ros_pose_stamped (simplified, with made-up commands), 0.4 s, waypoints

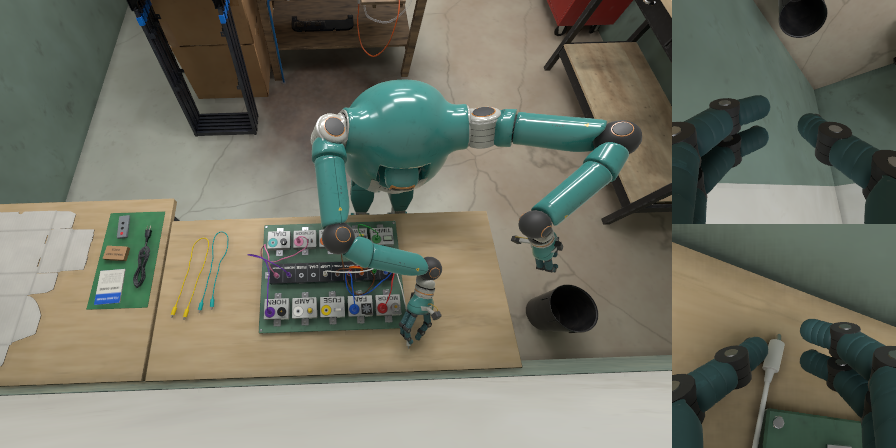R 647 9 870, 79 -18 -58, 12 -89 44, 21, tips 0 -19 146, 12 19 147, -12 18 147. L 448 421 1017, 19 61 -77, -87 46 15, 18, tips 0 18 145, 12 -17 146, -12 -18 147. Base. Camera 690 -234 1951, -38 1 -93, 3 100 -1
right_pose: {position: {x: 0.6470, y: 0.0093, z: 0.8703}, orientation: {x: 0.875, y: 0.154, z: 0.423, w: 0.178}}
right_gripper: {position: 0.0207}
right_thumb: {thumb_x: 0.0000, thumb_y: -0.0194, thumb_z: 0.1457}
right_index: {index_x: 0.0115, index_y: 0.0187, index_z: 0.1470}
right_middle: {middle_x: -0.0115, middle_y: 0.0182, middle_z: 0.1469}
left_pose: {position: {x: 0.4482, y: 0.4211, z: 1.0175}, orientation: {x: -0.463, y: 0.818, z: 0.233, w: 0.250}}
left_gripper: {position: 0.0183}
left_thumb: {thumb_x: 0.0000, thumb_y: 0.0179, thumb_z: 0.1450}
left_index: {index_x: 0.0115, index_y: -0.0172, index_z: 0.1465}
left_middle: {middle_x: -0.0115, middle_y: -0.0178, middle_z: 0.1468}
base: {forward: 0.0000, left: 0.0000, turn_left: 0.000}

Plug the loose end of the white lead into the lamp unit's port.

right_pose: {position: {x: 0.6486, y: 0.0065, z: 0.8317}, orientation: {x: 0.876, y: 0.150, z: 0.422, w: 0.180}}
right_gripper: {position: 0.0209}
right_thumb: {thumb_x: 0.0000, thumb_y: -0.0195, thumb_z: 0.1456}
right_index: {index_x: 0.0115, index_y: 0.0188, index_z: 0.1470}
right_middle: {middle_x: -0.0115, middle_y: 0.0176, middle_z: 0.1470}
left_pose: {position: {x: 0.4481, y: 0.4213, z: 1.0179}, orientation: {x: -0.463, y: 0.818, z: 0.233, w: 0.250}}
left_gripper: {position: 0.0185}
left_thumb: {thumb_x: 0.0000, thumb_y: 0.0182, thumb_z: 0.1450}
left_index: {index_x: 0.0115, index_y: -0.0173, index_z: 0.1468}
left_middle: {middle_x: -0.0115, middle_y: -0.0182, middle_z: 0.1469}
base: {forward: 0.0001, left: -0.0002, turn_left: 0.000}
